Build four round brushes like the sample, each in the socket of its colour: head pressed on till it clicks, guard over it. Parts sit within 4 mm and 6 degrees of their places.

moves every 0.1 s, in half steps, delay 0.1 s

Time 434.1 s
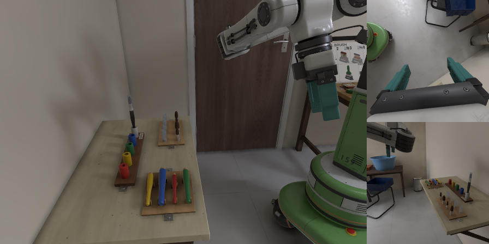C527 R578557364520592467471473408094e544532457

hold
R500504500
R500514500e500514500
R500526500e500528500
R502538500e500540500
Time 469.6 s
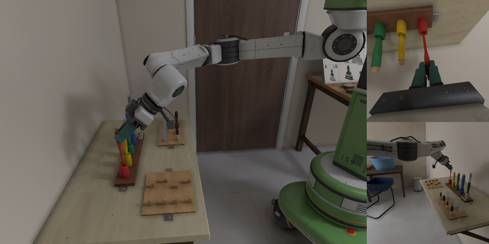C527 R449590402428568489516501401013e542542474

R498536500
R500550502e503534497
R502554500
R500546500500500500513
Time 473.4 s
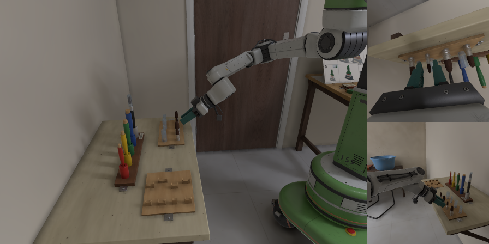C527 R497618485423563509488500401026e600555534

R460532505e476524483
R474520504500500500474
R484512502
hold
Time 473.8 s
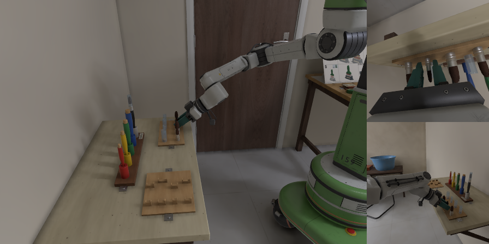C527 R489624486423563510488500401026e595559531

hold
hold
hold
hold
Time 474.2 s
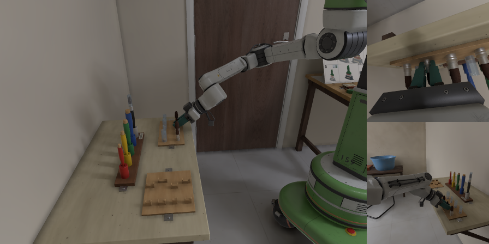C527 R489625486423563509488500401015e594559531

hold
hold
R500474498
R496446493
R487428472
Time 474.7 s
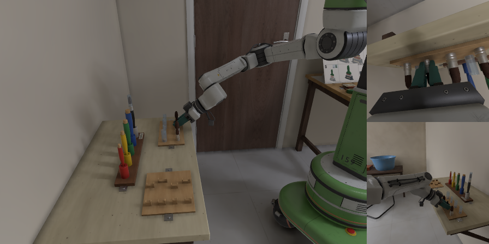C527 R489623486423563510488500401013e594558531

R473422447498498500500
R465428426500494500500
R460440415500490500500
R457452409500490500500e431482458
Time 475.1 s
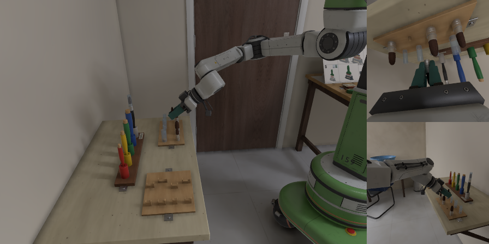C527 R485609478423563508489500401013e585549529

R454458406500488502500e432488452
R453462404500488502500e433484450
R453466404500488500500e434486443
R451468402500486500500
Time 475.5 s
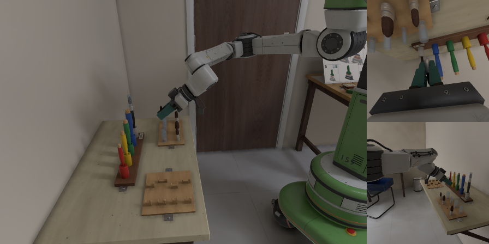C527 R474598456422563502498500400013e570545519

R451470402498486500500
R453474402498488500500
R453476402500488502500
R451478401500488502500
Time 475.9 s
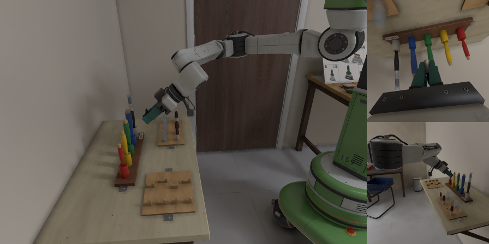C527 R463592435423563494508500400013e557542505

R451480402500490500500
R451484402500492500500
R452486406e460500407
R463498426e472508424
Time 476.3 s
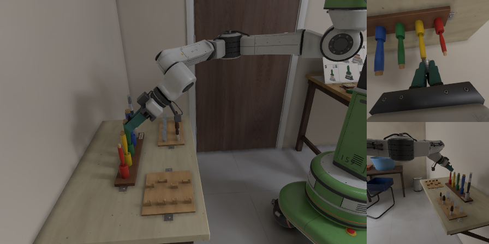C527 R453588414423563488515500401013e546539487

R477508452e484510448
R489506478
R496500493
hold
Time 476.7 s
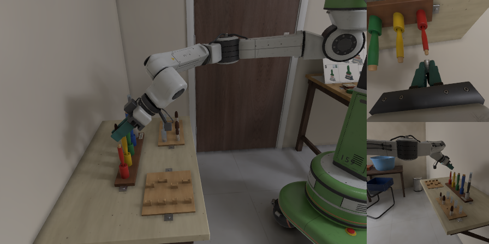C527 R447589402423563488516500401013e542541474

hold
R500500502
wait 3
R502510500500498500500
R502520500502496500500
R502524500
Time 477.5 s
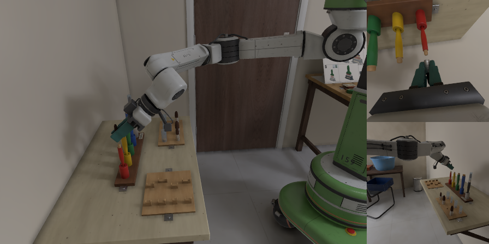C527 R447589402423563487516500401013e542541474

R502524500
R502522500
R500520500
R500520502
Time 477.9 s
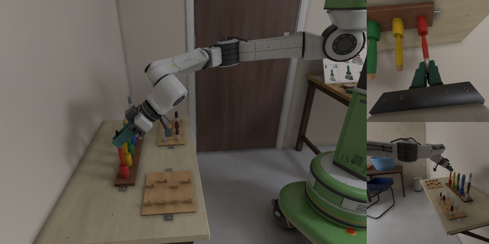C527 R447594402423563487517501402013e542543474

R500518502
R500516502
hold
hold
R502508502
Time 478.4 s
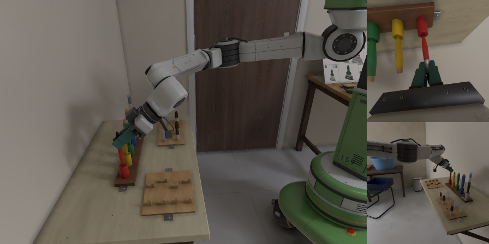C527 R447595402423562487517501402013e542544474

R500502502502500498513
hold
hold
hold
R502496500
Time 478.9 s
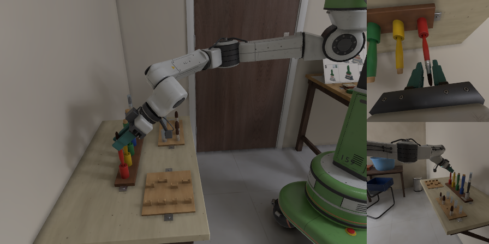C527 R447595402423563487518501402026e542544474

hold
hold
hold
R520488508500500500504
R543478519
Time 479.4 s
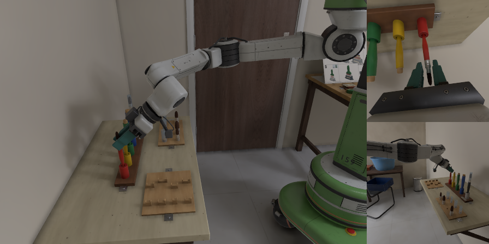C527 R447595402423563487518501402026e542544474

R565486541500502500500
R577506560500504498500e533506583
R582520571500506498500
R581526576500510500500
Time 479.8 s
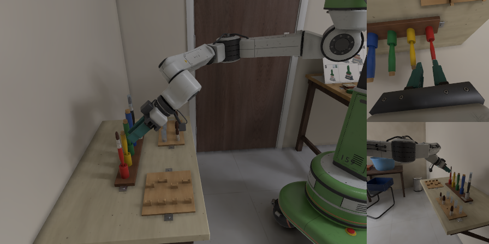C527 R459593410423563488516501401030e547542487

R578530579500510500500
R574534582500510498500e554524576
R570536582498512498500
R570540580500512500500
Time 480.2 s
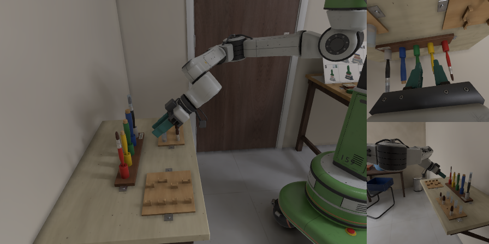C527 R476599427423563493509501400030e557546504

R568540581500510500500
R566544581500510500500
R560548583500510500500
R553548580500508498500e573522551
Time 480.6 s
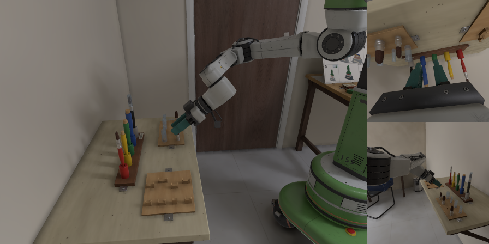C527 R491608444422563499502500400030e571551518

R533544562e559524536
R513536540e535516519
R503522520
hold
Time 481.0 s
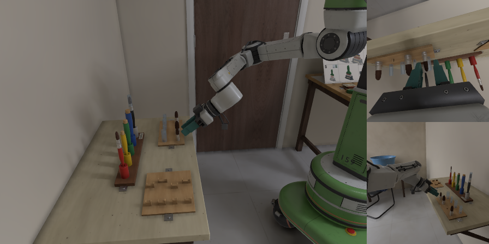C527 R498617458423563501498500400030e583555526

hold
hold
hold
R478516501500500502500
R456532504
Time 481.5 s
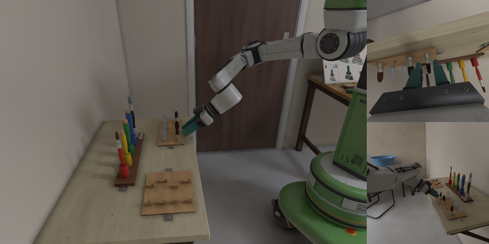C527 R498618459423563501498500400030e584555527

R457532502
R472522502500500500470
R486512501
hold
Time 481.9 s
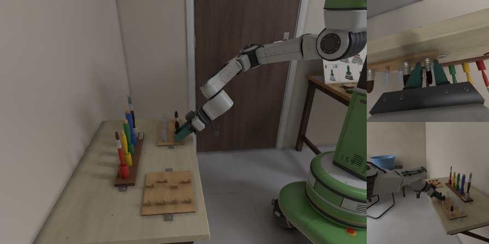C527 R490625459422563501498500400030e580558523

R500500500
hold
hold
R500478498
R495456495
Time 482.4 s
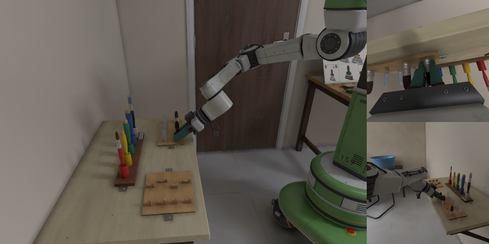C527 R490625459422563501498500400016e580558523

R475438481500498500500
R455434463
R439438450502496500500
R434444445500494500500e443468456
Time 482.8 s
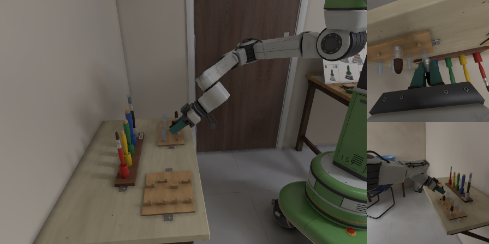C527 R485613455422563501499500400016e574551521

R433448441500492500500e446474453
R433452441500492500500
R433454439500492500500
R435452439500492502500
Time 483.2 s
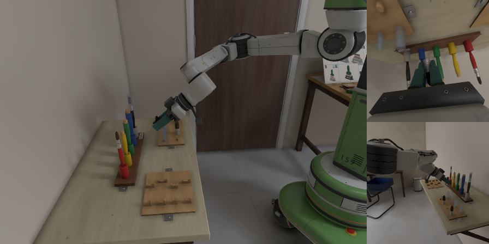C527 R470602443423564497504500400016e562544510

R436452437498492502500
R436454437500494500500
R438454434500494500500
R443456437
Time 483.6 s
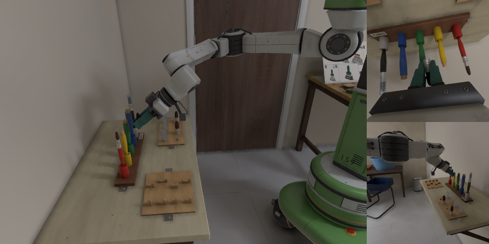C527 R456593429423563493509500400016e551538497

R456472451e472498449
R472488467
R486500485
hold
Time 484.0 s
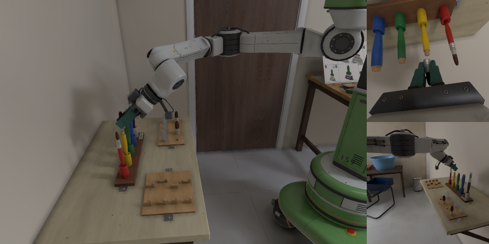C527 R446586418423563492511500401016e545536485

R502500500500498500500
hold
hold
hold
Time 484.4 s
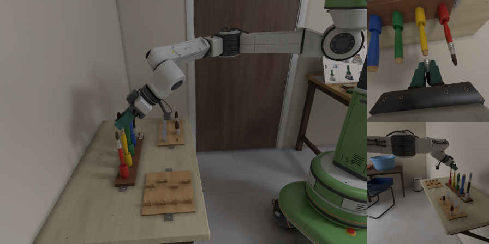C527 R446587418423563491512500401016e545536484

R500506502
R500514502498500500500
R500520502
R502522502
R502522502
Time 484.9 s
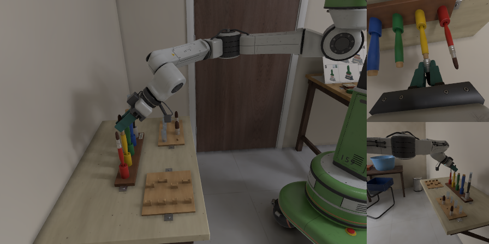C527 R446589418423563491512500401016e545538484

R500522500
R500520500
R502520500
R502516502
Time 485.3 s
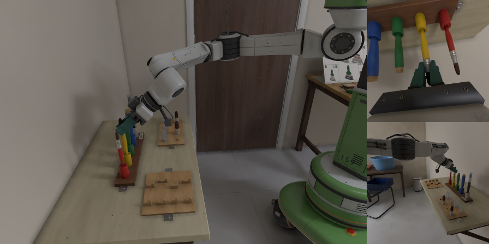C527 R446592418422562490512499401016e545540484

hold
hold
R500508502
R500502500502500498513
R500500500
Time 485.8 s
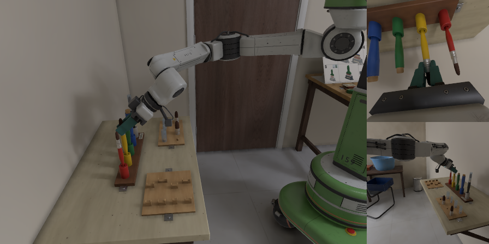C527 R446592418422562491512500401016e545539485

hold
hold
hold
hold
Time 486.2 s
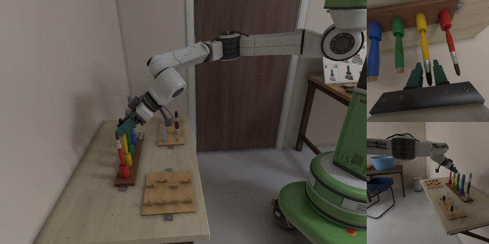C527 R446592418423563491512500401029e545539484

hold
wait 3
R519484504500500500504
R542470513
R561470535
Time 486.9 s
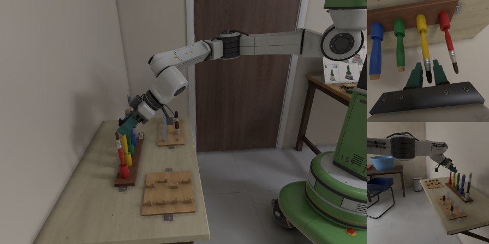C527 R447591418423563491512500401029e546538485

R573480557500502500500
R573496576500506500500
R567510585500510500500e554506582
R560520591500512498500
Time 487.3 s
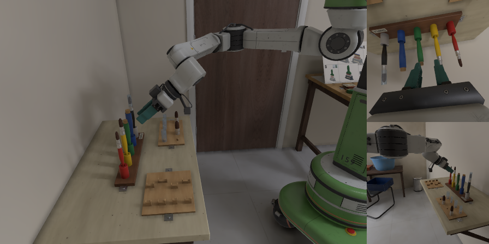C527 R463587431422563493509500400033e554534501

R556526594500512498500
R554530592500512500500
R552536593500512500500
R550538593500512500500
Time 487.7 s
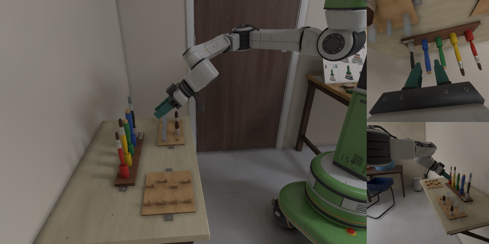C527 R476593451422563500500500400033e566537516

R548540592500512500500e570524554
R547540590500512500500e570526547
R545544590500512498500e571526543
R543544591502512500500e568522536
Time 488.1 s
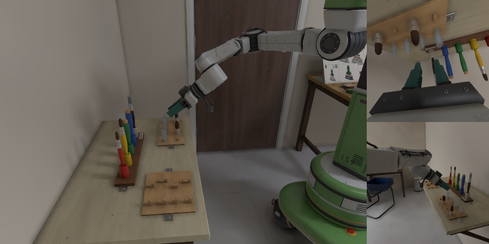C527 R486602471422563506491499400033e581541528

R543546591502510500500e571522533
R541550589500508500500e573520531
R536550586500506500500
R521544565
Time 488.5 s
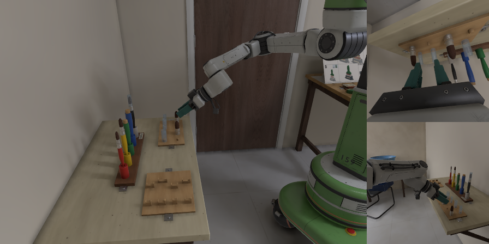C527 R495612491423563512484500401033e597546535

R505536542
R499520521
hold
hold
